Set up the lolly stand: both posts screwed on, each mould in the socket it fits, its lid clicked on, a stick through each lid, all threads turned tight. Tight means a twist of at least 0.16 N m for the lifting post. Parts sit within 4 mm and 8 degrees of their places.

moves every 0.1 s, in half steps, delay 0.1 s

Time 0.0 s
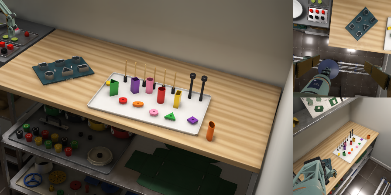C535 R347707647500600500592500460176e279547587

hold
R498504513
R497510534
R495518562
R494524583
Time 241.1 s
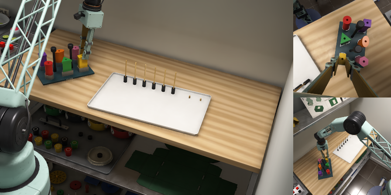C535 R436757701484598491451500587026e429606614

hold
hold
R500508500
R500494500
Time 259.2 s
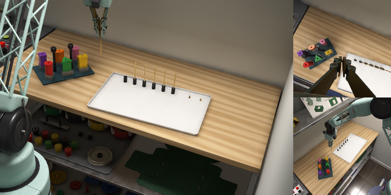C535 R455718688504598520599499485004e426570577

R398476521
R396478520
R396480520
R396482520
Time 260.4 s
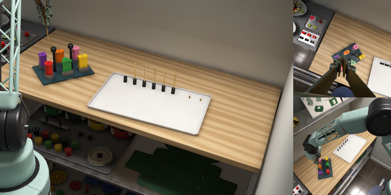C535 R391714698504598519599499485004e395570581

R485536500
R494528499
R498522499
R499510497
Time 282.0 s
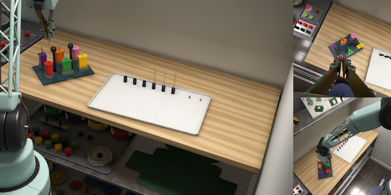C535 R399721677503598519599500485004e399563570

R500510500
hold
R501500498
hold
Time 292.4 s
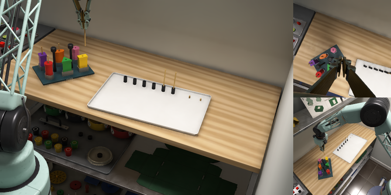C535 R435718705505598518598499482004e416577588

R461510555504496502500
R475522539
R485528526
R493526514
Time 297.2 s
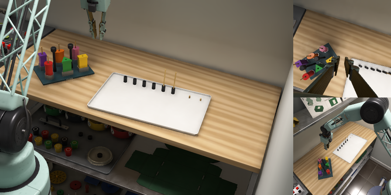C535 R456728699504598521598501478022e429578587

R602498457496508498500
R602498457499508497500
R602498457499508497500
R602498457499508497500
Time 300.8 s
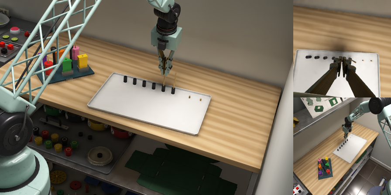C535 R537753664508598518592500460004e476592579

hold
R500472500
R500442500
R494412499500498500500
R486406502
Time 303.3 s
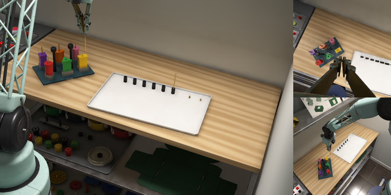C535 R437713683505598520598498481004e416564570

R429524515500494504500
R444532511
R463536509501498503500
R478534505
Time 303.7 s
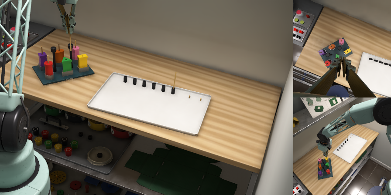C535 R420718687504598519599499484004e409566574

R490526502
R497518501
hold
R500504500
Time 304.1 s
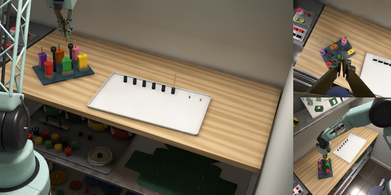C535 R417723687503598520599500485004e408568578

hold
hold
R495502502
R488506501
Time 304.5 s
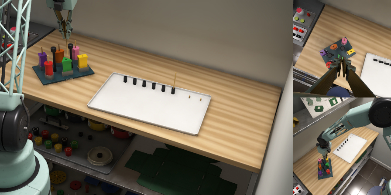C535 R417724687503598520599500485004e408568578

R488512501
R491514500
R496520500
R500526500
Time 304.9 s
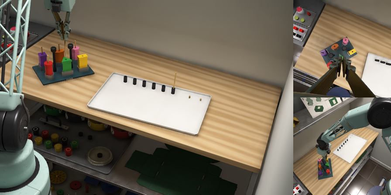C535 R415727688503598520599500485004e407569579

R502534501
R500542500
R500552500
R500560500
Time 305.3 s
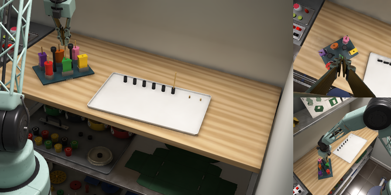C535 R415736688503598519599500485004e408573585

R500560500
R500556500
R500544500
R500530500
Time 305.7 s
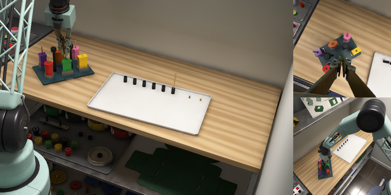C535 R415748688503598520599500485004e408578590

R501514498
hold
hold
hold
R500500500500500500516
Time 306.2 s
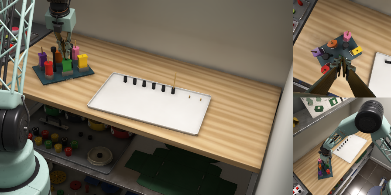C535 R415750688503598520599500485004e408579592

hold
hold
hold
hold
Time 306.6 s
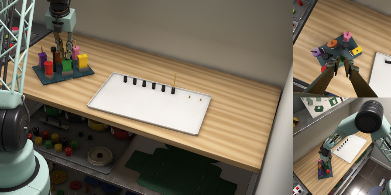C535 R415750688503598520599500485022e408579592

hold
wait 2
R500472500
R503442499
R513414495500502500500
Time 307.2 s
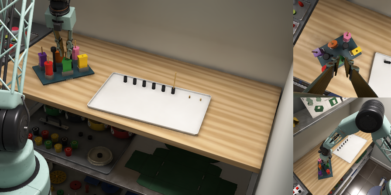C535 R415746688503598520599500485022e408578591

R532408497498504499500
R562420491497508501500
R585440484497510501500
R602460484500512500500
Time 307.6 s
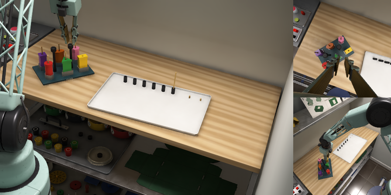C535 R425728686504598519598500481022e411570580

R605470483500512500500
R610478481498512499500
R611484479499512497500
R610490476499514497500
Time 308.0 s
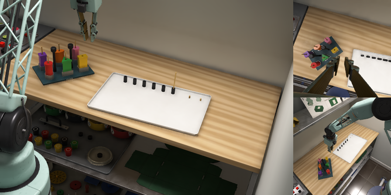C535 R448722682504598519596502472022e422568575

R610496476499514497500
R611502479499512497500
R610504476499512497500
R609506474500512496500
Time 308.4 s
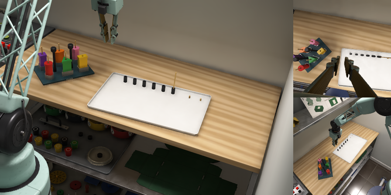C535 R472721677505598518593502464022e433568572

R609506476500512496500
R609506476499512497500
R610508476499514497500
R610506476500514496500
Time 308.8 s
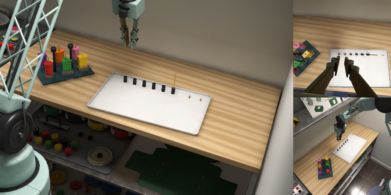C535 R496723672507598517590502456022e445571571

R609504476500512496500
R609508476500512496500
R609510476500512496500
R608514477500512496500
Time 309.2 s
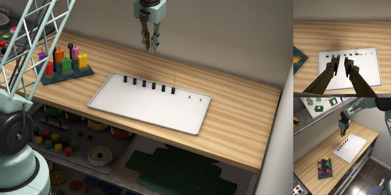C535 R520724666509598517585501447022e457575570

R606524477499512497500
R596536479500512496500
R581546483502512496500
R556550489502508496500
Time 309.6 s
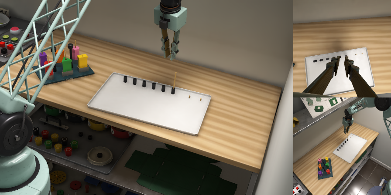C535 R542730662510598516580501440022e470582571

R536550493500504496500
R514540498
R504528500
R500514500
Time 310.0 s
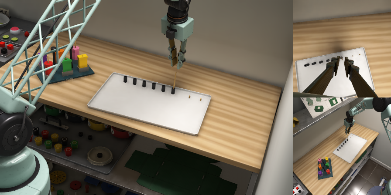C535 R549739660511598515579501438022e477588573

hold
R497500501
hold
hold
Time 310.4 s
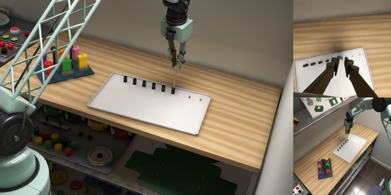C535 R549740660512598515579500438022e477588574

hold
R500520500
R500540500
R502554501
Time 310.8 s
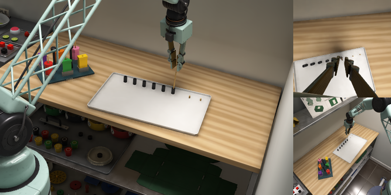C535 R549743660512598515579500438022e477589574

R500548500
R500536500
R500522500
R498510499
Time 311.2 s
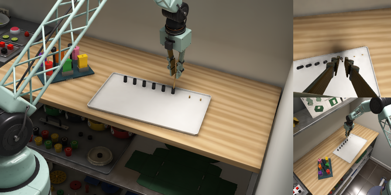C535 R549752660512598515579500438022e480594578

hold
hold
R502498501500500500478
hold
hold
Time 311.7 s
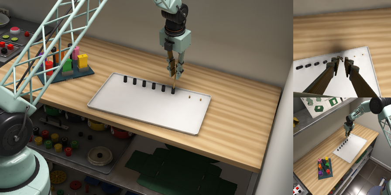C535 R549753660512598515579500438022e480594578

hold
hold
hold
hold
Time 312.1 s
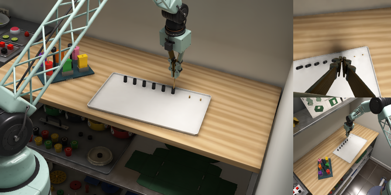C535 R549753660512598515579500438004e480594578

hold
R500474500
R500444500
R494416499500498500500
R487408505500496500500
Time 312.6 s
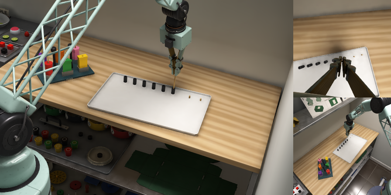C535 R549747660513598516579500438004e479591576

R462410511499492502500
R441422519497490501500
R420446525497488501500
R406466527497486501500
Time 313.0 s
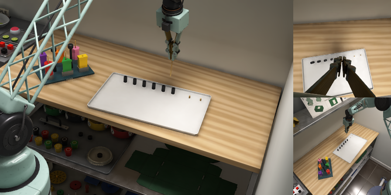C535 R541728663512598517582500442004e470581571

R399478528499486502500
R397482527500488504500
R397484527500488504500
R398488530498486504500
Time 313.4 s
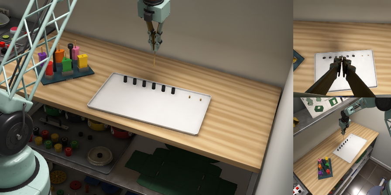C535 R520722668511598517587499450004e457575570

R398488530498486504500
R398488530500486504500
R399488532501486503500
R400488535501486503500
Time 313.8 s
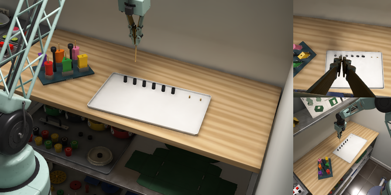C535 R498719674509598517591499459004e445571571

R399486537500488504500
R399488537500488504500
R400490539501486503500
R402490540501486503500
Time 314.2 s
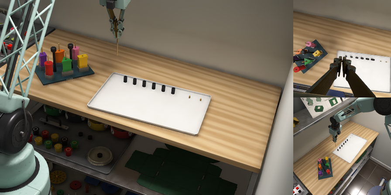C535 R475716682507598518595499468004e435569573

R402492540501486503500
R404496539501488503500
R412504536501488503500
R422510534501488503500
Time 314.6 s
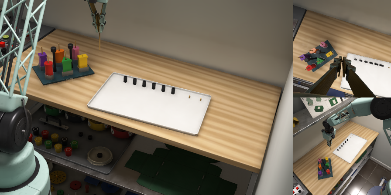C535 R454714690505598519597499478004e425569577

R435520529503490504500
R450526523503494504500
R468532516502496501500
R482534511
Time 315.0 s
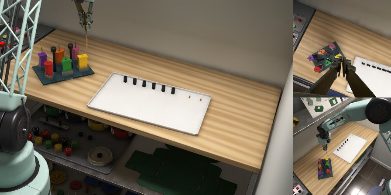C535 R439718697504598519599499484004e419572582

R491528505
R497516501
R500508500
hold
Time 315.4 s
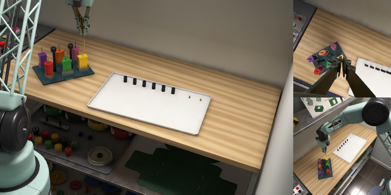C535 R436724698504598519599499485004e418575585

R500500500
hold
hold
R493502501
R488506501
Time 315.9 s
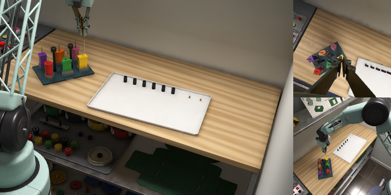C535 R436724698503598520599500485004e418575585

R488512501
R493516501
R497520501
R500524500
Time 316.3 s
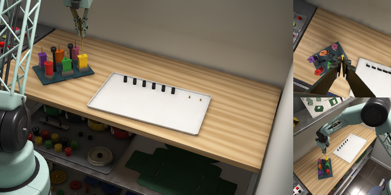C535 R434726699504598519599499485004e417575586

R500534500
R500544500
R500554500
R501558498
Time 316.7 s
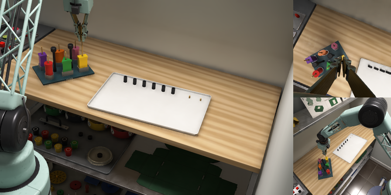C535 R434734699503598519599500485004e417578590

R500560500502500501500
R500556500
R500544500
R500528500
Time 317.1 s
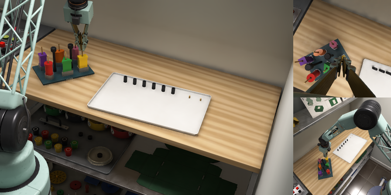C535 R434747698503598520599500485004e419584596

R501512498
R500506500
hold
hold
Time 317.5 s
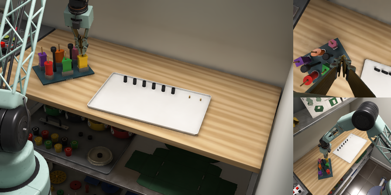C535 R434750699503598520599500485004e419586598

R500502500500500500516
hold
hold
R500500500
hold
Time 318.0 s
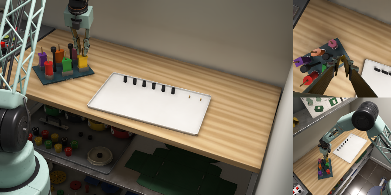C535 R434751699503598520599500485022e419586598

hold
hold
hold
R500478500
R498452499500500500540
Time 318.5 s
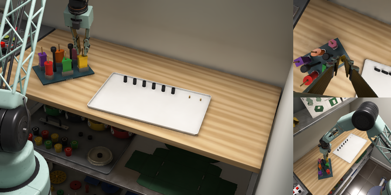C535 R434750699503598520599500485022e419586598

R495428497498500499540
R492420498497498501540
R488426497495498502540
R486436496491498500540
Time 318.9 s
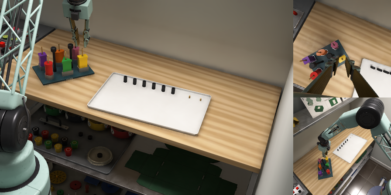C535 R433737698503598520599500486035e417579591

R482446496491496500540
R478448490491496500540
R475450484490496502540
R468456483490496502540
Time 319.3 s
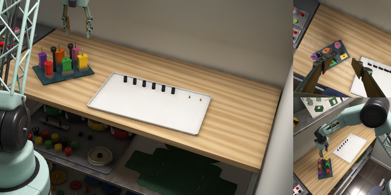C535 R429722696502599514599499488099e414574585

R465462479490496502540
R461464475490496502529
R457478473490496502500
R452490471488496501500
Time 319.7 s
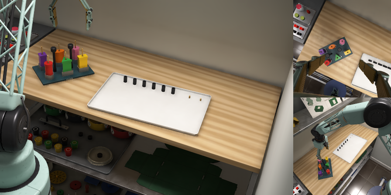C535 R422714692501600508600500491149e411572583

R452504471490496502500
R455518473490496502500
R466530478
R475536486496498500500
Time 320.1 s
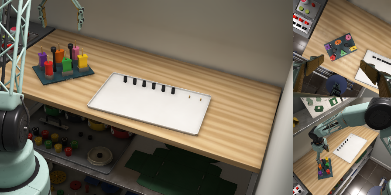C535 R412715686501600502600500494150e406571582

R486532491
R495524497499500502500
R500512500
hold
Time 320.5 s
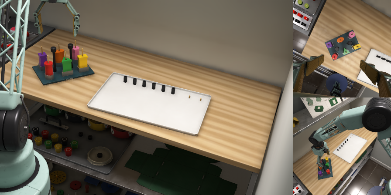C535 R408721684501600500600499495150e405573584

hold
hold
hold
hold
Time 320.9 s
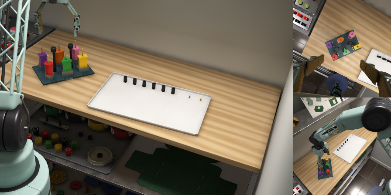C535 R409722684500600500600500495150e405573584

hold
hold
hold
hold
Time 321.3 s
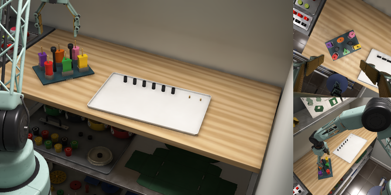C535 R409722684500600500600500495150e405573584

done
